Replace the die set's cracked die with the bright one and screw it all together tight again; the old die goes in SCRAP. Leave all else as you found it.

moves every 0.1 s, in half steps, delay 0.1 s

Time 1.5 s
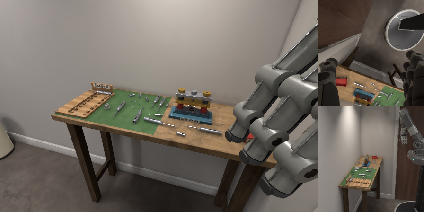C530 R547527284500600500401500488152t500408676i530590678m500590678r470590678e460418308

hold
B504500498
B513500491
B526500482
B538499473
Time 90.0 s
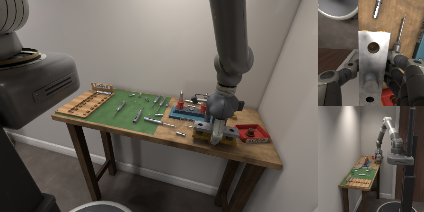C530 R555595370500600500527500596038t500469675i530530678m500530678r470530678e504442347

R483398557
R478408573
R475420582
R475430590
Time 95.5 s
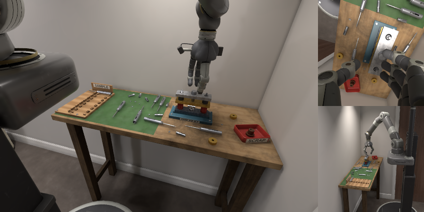C530 R545564404499600500493500600046t500465676i530533678m500534678r470534678e490429357

R518522435500444500500t500509498i500495499m500495499r500495499
R518532437500446500500t500497501i500502501m500501501r500501501
R516540437500446500500t500496501i500502500
R518546437500446498500m500502501
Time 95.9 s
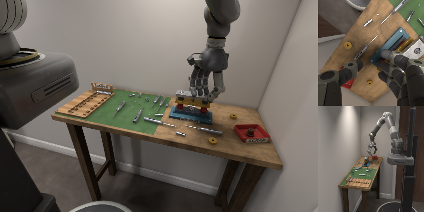C530 R549571390499600499452500588041t500468675i530532678m500532678r470532678e495431348

R518548437500448498500r500501500
R517554439500448500500
R517560441500450500500
R515566447502454500500
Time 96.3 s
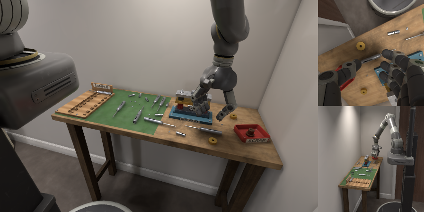C530 R553583376500600499422500562044t500465676i530533678m500533678r470533678e502438339

R511566453502460500500
R508556467500474500500
R505540484500486498500
R502520494
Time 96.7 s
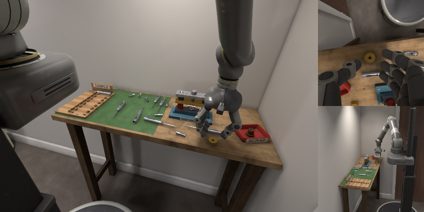C530 R555596369500600500410500543044t500465676i530533678m500533678r470533678e508446334

R500506498
hold
hold
R500512502
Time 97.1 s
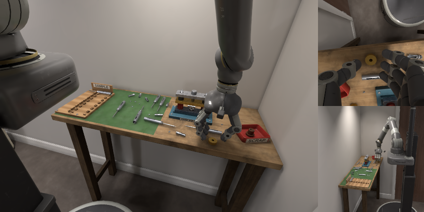C530 R555596368500600500410500544044t500465676i530533678m500533678r470533678e509447334

R500526500
R500530500
R500528500t500504500i500496500m500495500r500495500
R500518500t500512500i500488500m500487500r500488500
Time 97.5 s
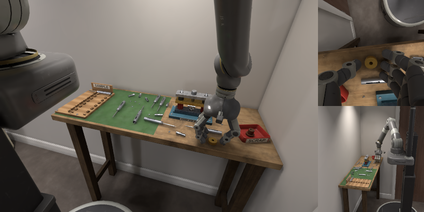C530 R555602369500600500410500544043t500465676i530532678m500532678r470532678e511451335

Rt500512500r500488500
R500500500t500504500i500497500m500499500r500498500
Rt500502499i500501500m500499499r500500499
Rt500504498i500501499m500497498r500500499
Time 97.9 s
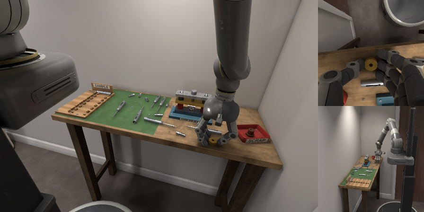C530 R555603369500600500410500544029t500473676i530525678m500526678r470524678e511452335

Rt500506498i500499499m500495498r500497499
R500500500t500505498
Rt500506498i500497499m500493498r500497499
Ri500498500
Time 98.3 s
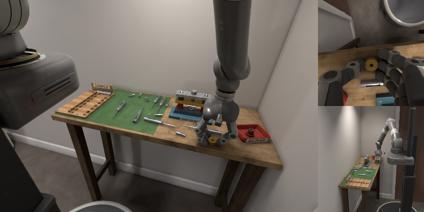C530 R555603369500600500410500544027t500475675i530523677m500525678r470521677e511452335

Rt500505499i500498500
R500496500r500499500
R498480504500498500500
R495462510500496500500i500499500
